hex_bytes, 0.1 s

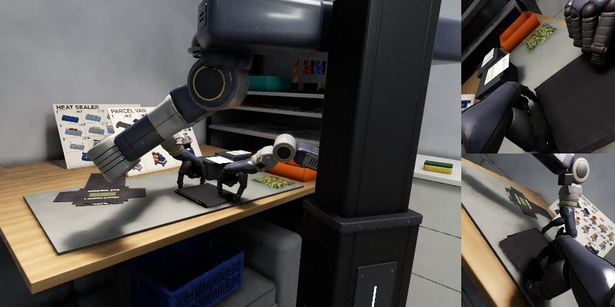R 5 328 963, -26 96 11, -88 -29 38, 23, tips 15 20 125, 15 73 125, 6 44 74, -10 41 66, -21 39 60. L -124 338 1072, -1 100 -1, -74 -2 -67, 50, tips 14 -2 124, 15 -91 125, 6 -43 74, -10 -40 66, -21 -39 60. Base. Camera 363, 1 20 98, 100 -4 0

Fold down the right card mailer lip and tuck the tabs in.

800800800800800800C2B8008008008008008008008008008008008008008008008008008008008008007A6800800800800800800800800800800800800800800800800800800
